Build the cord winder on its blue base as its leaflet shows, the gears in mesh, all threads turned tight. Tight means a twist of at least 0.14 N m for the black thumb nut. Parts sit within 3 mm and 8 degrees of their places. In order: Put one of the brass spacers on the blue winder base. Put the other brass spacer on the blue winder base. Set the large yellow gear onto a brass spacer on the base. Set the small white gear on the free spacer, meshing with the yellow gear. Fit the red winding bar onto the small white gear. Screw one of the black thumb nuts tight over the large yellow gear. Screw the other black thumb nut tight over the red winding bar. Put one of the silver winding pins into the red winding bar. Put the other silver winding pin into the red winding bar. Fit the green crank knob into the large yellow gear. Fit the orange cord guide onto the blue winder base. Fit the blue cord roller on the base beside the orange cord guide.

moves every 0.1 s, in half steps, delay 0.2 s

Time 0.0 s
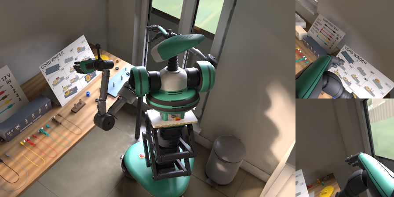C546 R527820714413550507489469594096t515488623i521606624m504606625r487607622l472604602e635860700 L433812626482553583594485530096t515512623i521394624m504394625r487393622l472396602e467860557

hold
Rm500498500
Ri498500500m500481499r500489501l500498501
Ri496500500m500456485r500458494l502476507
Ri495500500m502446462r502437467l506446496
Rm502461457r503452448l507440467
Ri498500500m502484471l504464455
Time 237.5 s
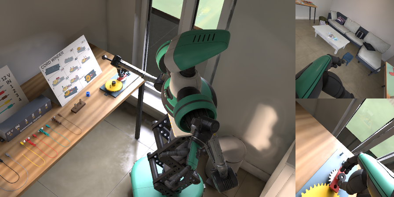C546 R483881682500600501529499596024t515527625i524565625m507568626r490543556l478541551e560843628 L541757419417553485473485595096t515512623i521394624m504394625r487393622l472396602e608805439

R502498499501384502500r500499505l501498505
R502498499501384502500r500499502e604432566
R502498499501384502500r500500502l500499503
R502498499501388502500l500500502
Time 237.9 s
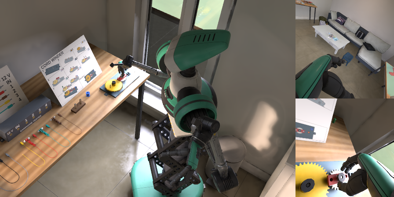C546 R484881681501600501452500588029t515524625i524568625m507569626r490541561l479539555e581834639 L541757419417553485473485595096t515512623i521394624m504394625r487393622l472396602e608805439

R503498501501396502500r500500502
R501498502501402502500r499500502l500500502
R501498502498408501500e486400585
R502498506500412500500r500500502l500500501
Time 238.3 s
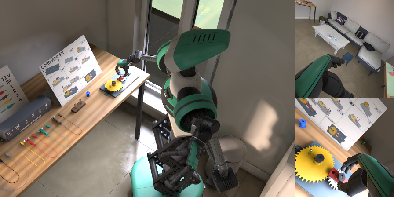C546 R485882680501600501405501530029t515524625i524568625m507569626r490541563l479539558e589814658 L541757419416553485473485595096t515512623i521394624m504394625r487393622l472396602e608805439

R503498508500410500500e462492525
R500498506500402500500e447524511
R498498501498394501500r500499501
R498498501498388501500
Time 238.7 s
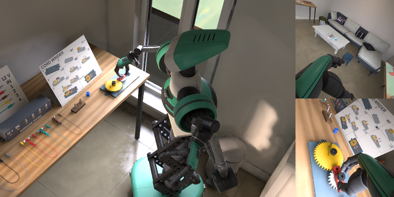C546 R486882681501600502405501468029t515524625i524568625m507569626r490541565l478539559e581808665 L541757419417553485473485595096t515512623i521394624m504394625r487393622l472396602e608805439

R499498503497388499500
R499496504499398498500
R499498503499412498500
R499502503499434498500
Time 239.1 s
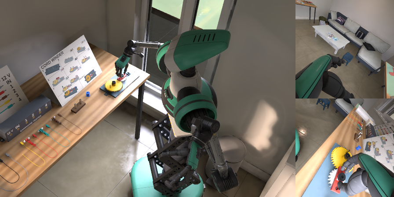C546 R486881682499600501461501408029t515524625i524568625m507569626r490540566l478539559e563807671 L541757419417553485473485595096t515512623i521394624m504394625r487393622l472396602e608805439

R499506503500454500500
R501510502e472494503
R500512500500492500500
hold
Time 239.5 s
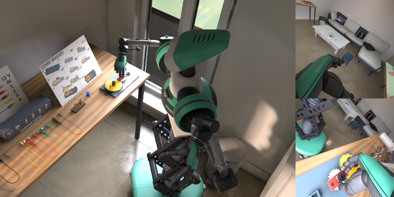C546 R486882683499600500495500400029t515524625i524568625m507569626r490540566l478539559e552805672 L541757419417553485473485595096t515512623i521394624m504394625r487393622l472396602e608805439

hold
hold
R500502500500502500500t500505500i500497501m500495500
R500504500500504500500t500506500i500496501m500494500
Rt500506500i499495500m500494500
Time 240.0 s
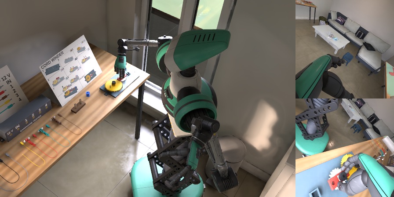C546 R486883683499600500495500400027t515525625i524568625m507568626r490540566l478539559e552805672 L541757419417553485473485595096t515512623i521394624m504394625r487393622l472396602e608805439

R500502500500506500500t500505499i499493499m499499499
R500500500500508500500t500500499i500493500
R501500502500508500500t500507498i500496499m500494498
R501500502500510500500t502517495i499493497m500489497r500500497l501501498
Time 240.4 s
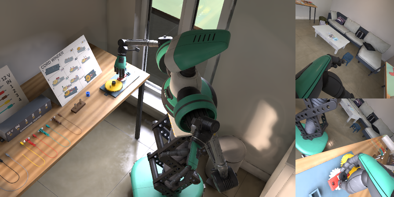C546 R486884683499600500491500400020t515529625i524563626m506565626r490540566l478539559e552806671 L541757418417553485473485595096t515512623i521394624m504394625r487393622l472396602e608805439

R500500500500514500500t502523493i498490496m500487496l501501497
R500500500500520500500t503524491i497488495m499487494r500500497
R500500500500528500500r500500497l501500498
R500500500500546500500i498489496r500500497l501500498
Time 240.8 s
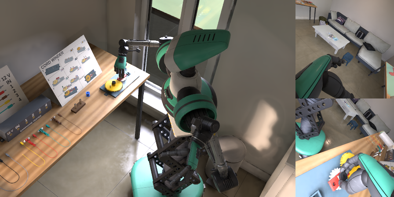C546 R486884683500600501484500401017t515531624i524562625m507564626r490540563l479539557e555806671 L541757419417553485473485595096t515512623i521394624m504394625r487393622l472396602e608805439

R502500499500564500500i498488496m500487495r500500497l500500498
R502500499500590500500e589510481
R502500499500608500500t503526490i497487495m500486494r500501497l500500498
R500500500501614502500t503527489i497486495l500501498
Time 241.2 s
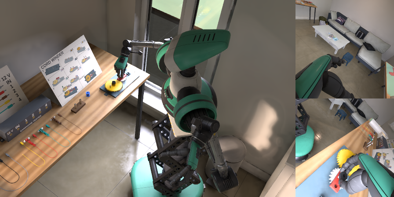C546 R485884682500600501443501418016t515532624i524562625m506563625r490540560l479540554e567808669 L541757419417553485473485595096t515512623i521394624m504394625r487393622l472396602e608805439

R499500498499610503500e583506466
R499500498499602504500m499485494r499501498l500501499e568532450
R497500499499596503500e551552437
R497500499501596502500
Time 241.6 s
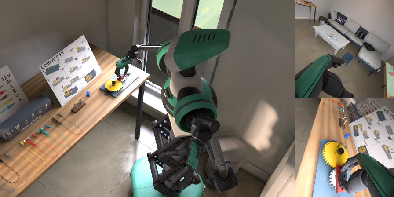C546 R485885681501600500404501472016t515532624i524562625m507564625r490541558l478540552e584811663 L541757418417553485473485595096t515512623i521394624m504394625r487393622l472396602e608805439

R497500499501600502500t503526490r500502499l500501499
R497500499499604503500
R498502501498610501500
R496502501497616499500e430590399
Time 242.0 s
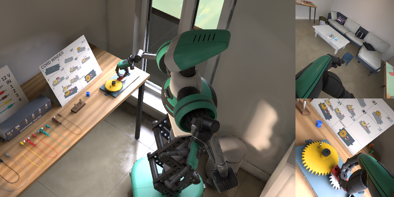C546 R485885681500600501408499539016t515532624i524562625m506563626r490543556l478542551e588826646 L541757419417553485473485595096t515512623i521394624m504394625r487393622l472396602e608805439

R497500503499610498500e418568426
R499500503499598498500t507527489e426538468
R501500504499576498500e440520491
R501498504499556498500t514527490m499484493
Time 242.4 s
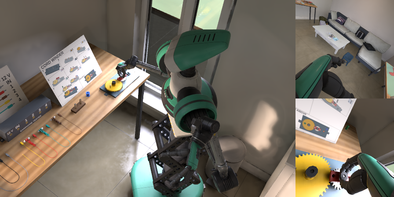C546 R483884681499600500466500594015t508532623i524560625m507564626r490543556l478542551e574840630 L541757418417553485473485595096t515512623i521394624m504394625r487393622l472396602e608805439

R503498503499532498500
R503498501502514499500t517528489i498489496
hold
Rt518528489i497489496
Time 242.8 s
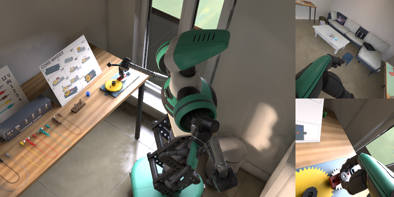C546 R483884682499600500492500600015t507531623i524560625m507564626r490543556l478542551e568842629 L541757419417553485473485595096t515512623i521394624m504394625r487393622l472396602e608805439

hold
R501500502499504498500t518529488
R501500502497510499500
R501500502498516501500t518529488m498484492
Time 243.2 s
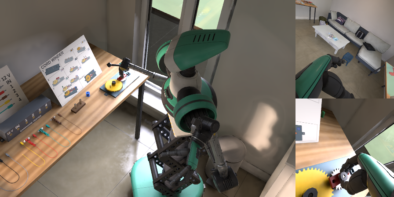C546 R483884681500600501493499600016t509531624i524560625m508564626r490543556l478542551e568842628 L541757419417553485473485595096t515512623i521394624m504394625r487393622l472396602e608805439

R503500503500522500500
R504500501499524498500t507528489
R504500501499524498500
R508498499499518498500t496516493i498491496m498482492
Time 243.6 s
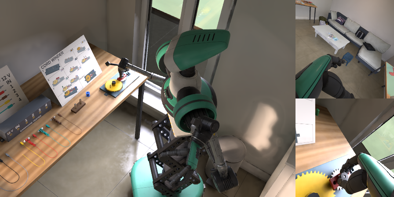C546 R482884682499600501508499600000t527546620i523556624m507563625r490543556l478542551e563843627 L541757419417553485473485595096t515512623i521394624m504394625r487393622l472396602e608805439

R508498493497510499500t492508497i499491497m499486495
hold
Rm499487494
Rt492509496i498489496m498485493
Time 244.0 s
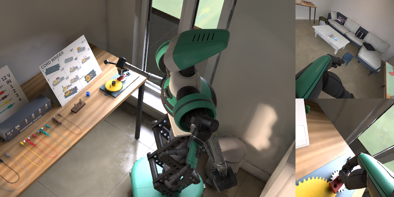C546 R483884683499600501515499599000t527551618i523556624m507560625r490543556l478542551e560844626 L541756419417553485473485595096t515512623i521394624m504394625r487393622l472396602e608805439

Rt494509496
Rt494501499i499493497m499490495r500499502l500499501
R508500491t491482505i501508500m500505499r500498504l501499504
Rt489468507i502520501m500515500r500498508l500499505
R506500492t489468507i501517501r500499505l501498506
Rt487462505i501513500m500514500
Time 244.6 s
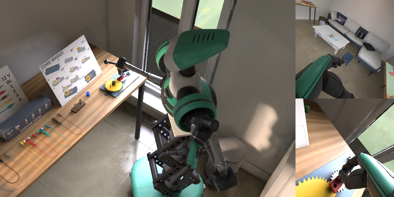C546 R483883683499600501515499599004t527547619i523566625m507566625r490541560l478541555e560844626 L541756419417553485473485595096t515512623i521394624m504394625r487393622l472396602e608805439

Rt485464501i500506500m500507500r500500502l501499503
R500502500500498500500t494487500
Rt500502500r500500502
R500494500t503508501
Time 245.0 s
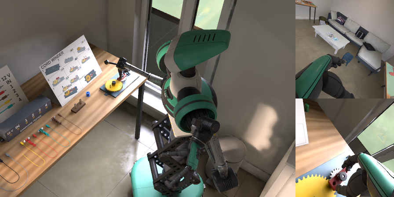C546 R484884682500600500515500599057t513507624i524579626m507579625r490541564l479539559e561844626 L542757418416553485473485595096t515512623i521394624m504394625r487393622l472396602e608805439

R500484500r500499501
R500472500t501503500e501498510
R498464501e500496513
R498454501
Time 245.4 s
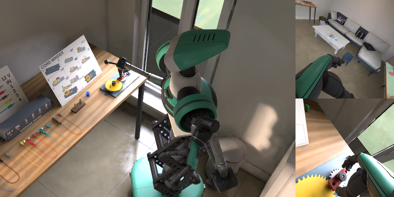C546 R484882682500600500514500599051t515513625i524579626m507579625r490540566l479539559e561844626 L541757419417553485473485595096t515512623i521394624m504394625r487393622l472396602e608805439

R498446501
R500452500
R500464500
R500480500
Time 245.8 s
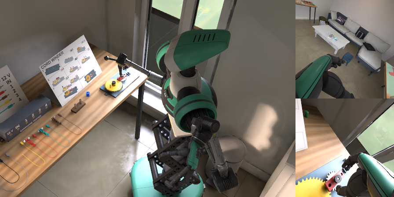C546 R483873682500600501514500599050t515514624i524579626m507579625r490540566l479539559e560843628 L541757419417553485473485595096t515512623i521394624m504394625r487393622l472396602e608805439

hold
hold
hold
Ri500501500
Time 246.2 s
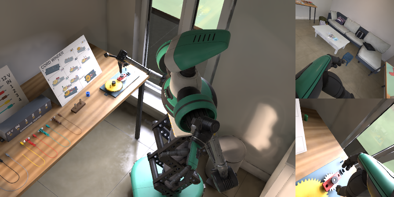C546 R483869682500600500514500599050t515514624i524579626m507579625r490540566l479539559e559843629 L541757419417553485473485595096t515512623i521394624m504394625r487393622l472396602e608805439

Rt500495501i499506501m499491496
Rt500486501i496515501m498474483
Rt500479500i493521499m499467464
Rt500480498i494518497m501477459
Ri496510497m501493474
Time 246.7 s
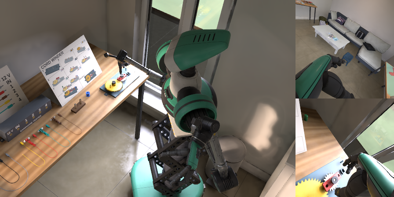C546 R483869682500600500514500599062t515496625i518600626m505547596r490540566l479539559e559843629 L541757419417553485473485595096t515512623i521394624m504394625r487393622l472396602e608805439

Rm501498489
Rt500498499i499502499m500499494
hold
R500496500t500503501i499496501m500500497
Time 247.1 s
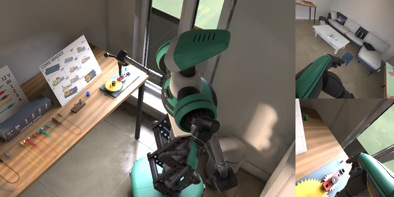C546 R483869682500600500514500599070t515489623i516603625m506543577r490540566l479539559e559843629 L541757419417553485473485595096t515512623i521394624m504394625r487393622l472396602e608805439

R500486500t500509502i500491501
R497472499501498502500t500514501i500489500
R491454492504490505500t500513499
R481448481506480511500t500509495i500497497
